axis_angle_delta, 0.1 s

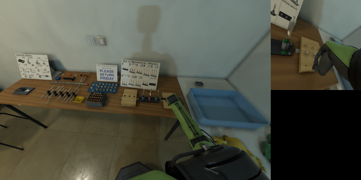R 505 -463 70, 4 -8 -100, 63 -77 9, 0, tips 18 38 106, 19 52 109, 6 44 65, -10 42 58. Base. Head -17 45. Camera 127 -24 737, 67 -20 -71, -29 -96 0

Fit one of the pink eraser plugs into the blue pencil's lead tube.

position: 1.9 1.9 2.6; rotation: -0.34 0.34 0.88 11.9; thumb: 0.3 2.2 -1.6; index: 0.5 -2.2 -1.9; middle: 0.0 0.0 -0.2; ring: 0.0 0.0 -0.2
base: 0.0 0.0 0.0
